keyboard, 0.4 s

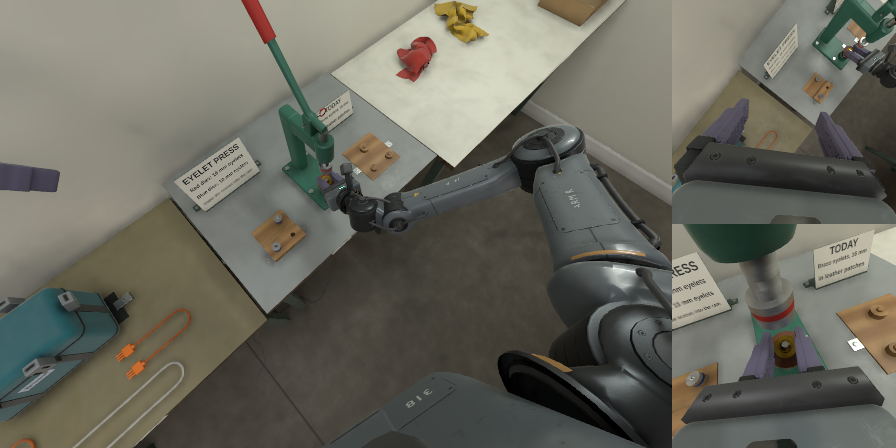R -27 659 400, -45 47 76, 86 0 51, 31. L -416 279 183, 13 91 40, 95 -1 -30, 94. Base. Camera 749, 0 93 36, 100 0 0

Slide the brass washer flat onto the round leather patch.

R> f4 k5 l3 x4
